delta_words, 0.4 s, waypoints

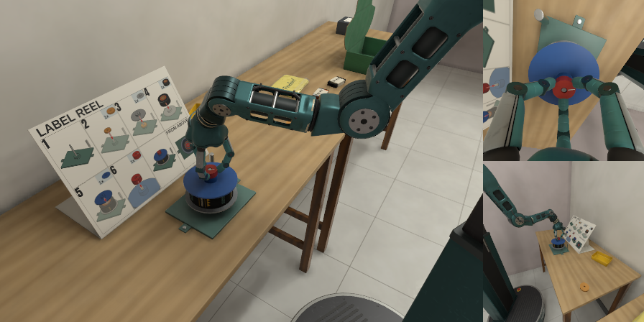R -77 566 685, 0 100 0, 69 0 -72, 30, tips 0 -23 152, 21 12 152, -20 11 151. Base. Camera 687, 0 62 79, 100 -1 0

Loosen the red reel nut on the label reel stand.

R right 1 up 2 cw 14 open 6t500496499i502502499m498501500 B500500500
